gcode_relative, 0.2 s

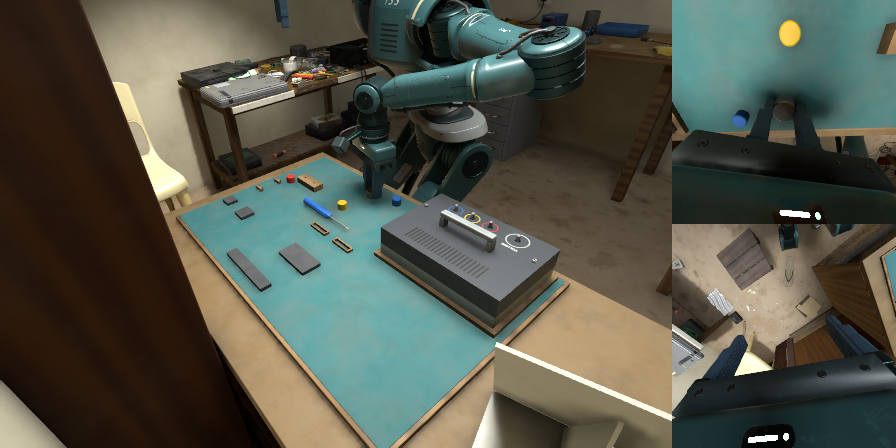R 357 -215 307, 0 0 -100, 0 100 0, 110. L 267 343 29, 1 0 -100, 16 -99 0, 29. Base. Camera 501 1058 477, -16 -80 -58, -97 24 -6

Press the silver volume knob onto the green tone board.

T2 G91 G1 X-0.7 Y2.2 Z27.2 A0.0 B0.0 C1.0 S17.6
